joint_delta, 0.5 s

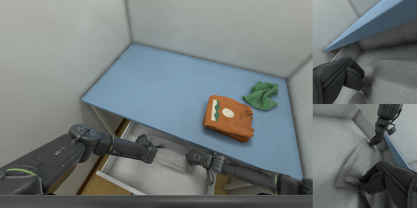R joints 12 49 -74 88 22 -7 3, 312 -185 696, 12 -1 -99, 50 87 5, 0, tips 13 31 105, 18 42 106, 3 44 106, -10 38 102, -23 40 92. L joints 45 10 -119 70 8 -71 140, 413 63 696, 10 -4 -99, -88 -47 -7, 1, tips 12 -29 106, 14 -43 105, 4 -42 107, -11 -39 103, -23 -40 91. Torso joints 838. Base. Head 0 54. Camera 125 -1 1498, 58 0 -82, 0 -100 0

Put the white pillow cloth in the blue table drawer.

R498506497496501510500521t499487500i500516500m500515500r500522501l500522500 L487514528498481506481520t501511499i503482500m500480501r499477501l499478501 T501 B500500500
